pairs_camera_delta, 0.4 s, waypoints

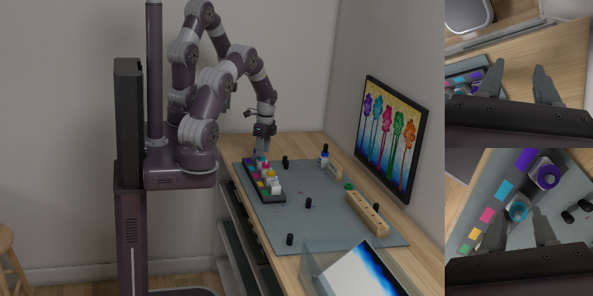R 156 12 1981, -5 92 40, 52 -32 79, 41. L 10 -170 2146, -4 92 40, 28 -37 88, 46. Base. Camera 898, 4 -92 -40

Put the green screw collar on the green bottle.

R: position x=+55 y=-4 z=-20 rotation rx=-0.7 ry=-10.9 rz=-7.8 grip=+9 | L: position x=+0 y=+0 z=+0 | base forward=+0 left=+0 turn_left=+0.0
